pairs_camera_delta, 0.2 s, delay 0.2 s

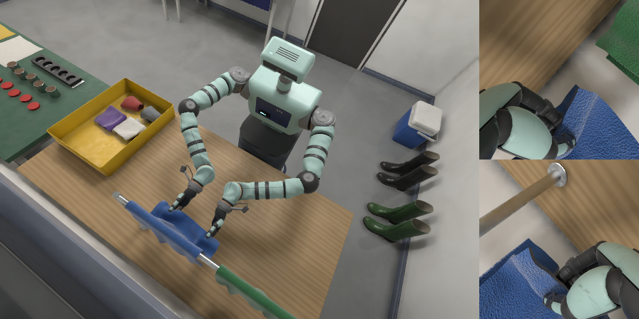R -260 194 836, -44 40 -80, -32 76 56, 0, tips 13 36 103, 18 49 105, 4 48 103. L -117 280 800, -44 40 -80, 32 -77 -56, 0, tips 14 -35 103, 17 -48 105, 3 -47 105. Base. Camera 1832, 10 -52 -85

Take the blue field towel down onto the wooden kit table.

R: position x=+2 y=-5 z=-2 rotation rx=+0.0 ry=+0.0 rz=+0.1 thumb thumb_x=+1 thumb_y=+9 thumb_z=-4 index index_x=-1 index_y=-9 index_z=-3 middle middle_x=+0 middle_y=-1 middle_z=+0 | L: position x=+3 y=-5 z=-2 rotation rx=+0.5 ry=+0.3 rz=-0.1 thumb thumb_x=+1 thumb_y=-12 thumb_z=-5 index index_x=+0 index_y=+10 index_z=-4 middle middle_x=+0 middle_y=+3 middle_z=-1 | base forward=+0 left=+0 turn_left=+0.0
